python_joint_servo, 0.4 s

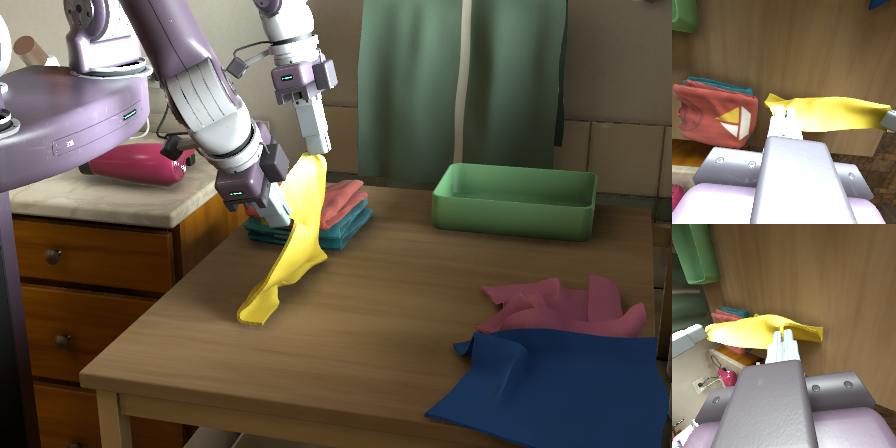R joints 9 12 55 84 61 43 -64, 449 -119 969, 17 58 -80, 12 -82 -56, 3. L joints -19 12 30 104 -10 21 25, 444 74 1007, 24 -1 -97, -5 -100 0, 3. Torso joints 756. Base. Camera 850 -1221 1383, -26 90 -34, 96 28 -1
right.servo_j([0.164, 0.202, 0.951, 1.470, 1.059, 0.751, -1.118])
right.gripper.move(0.003)
left.servo_j([-0.325, 0.217, 0.518, 1.807, -0.175, 0.374, 0.432])
left.gripper.move(0.003)
torso.move(0.756)
base.move(0.000, 0.000, 0.000)

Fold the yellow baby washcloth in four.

right.servo_j([0.162, 0.402, 0.888, 1.291, 1.050, 0.799, -1.075])
right.gripper.move(0.000)
left.servo_j([-0.291, 0.365, 0.492, 1.662, -0.152, 0.386, 0.375])
left.gripper.move(0.000)
